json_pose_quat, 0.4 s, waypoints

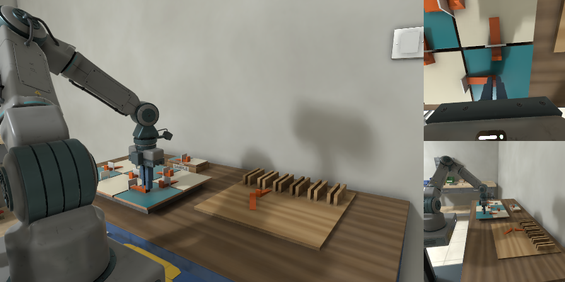R 428 218 883, 0 4 -100, 1 -100 -4, 7. Base. Camera -132 -457 1202, 78 59 -21, 60 -80 -2
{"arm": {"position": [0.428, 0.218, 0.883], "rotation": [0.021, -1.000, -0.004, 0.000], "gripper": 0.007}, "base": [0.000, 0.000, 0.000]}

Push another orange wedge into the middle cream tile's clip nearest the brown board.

{"arm": {"position": [0.428, 0.241, 0.876], "rotation": [0.016, -1.000, -0.004, 0.001], "gripper": 0.000}}
